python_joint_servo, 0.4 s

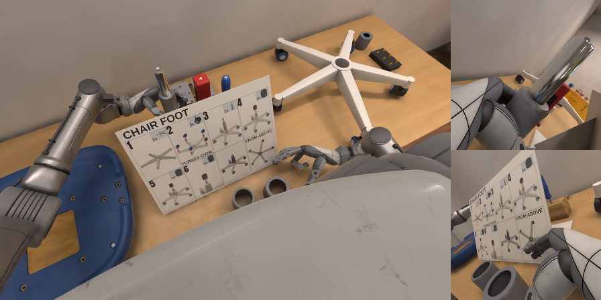R joints -36 38 14 115 113 -68 -15, 248 -322 62, -22 88 -42, 97 24 0, 104, tips 9 -10 133, 26 112 135, 7 113 135, -11 44 71. L joints 43 16 -36 66 114 -64 -3, 584 -91 134, -69 -67 -28, -69 73 -3, 52, tips 13 -15 134, 25 -84 136, 7 -82 135, -11 -82 131. Torso joints 737. Base. Camera 111 -30 696, 42 -21 -88, -44 -90 0
right.servo_j([-0.624, 0.658, 0.236, 2.007, 1.974, -1.192, -0.262])
right.gripper.move(0.104)
right.move_thumb(0.009, -0.010, 0.133)
right.move_index(0.026, 0.112, 0.135)
right.move_middle(0.007, 0.113, 0.135)
right.move_ring(-0.011, 0.044, 0.071)
left.servo_j([0.742, 0.287, -0.634, 1.155, 1.984, -1.109, -0.052])
left.gripper.move(0.052)
left.move_thumb(0.013, -0.015, 0.134)
left.move_index(0.025, -0.084, 0.136)
left.move_middle(0.007, -0.082, 0.135)
left.move_ring(-0.011, -0.082, 0.131)
torso.move(0.737)
base.move(0.000, 0.000, 0.000)

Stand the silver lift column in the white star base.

left.servo_j([0.728, 0.282, -0.644, 1.178, 1.973, -1.090, -0.043])
left.gripper.move(0.037)
left.move_thumb(0.014, -0.022, 0.134)
left.move_index(0.025, -0.074, 0.136)
left.move_middle(0.007, -0.074, 0.135)
left.move_ring(-0.011, -0.074, 0.131)
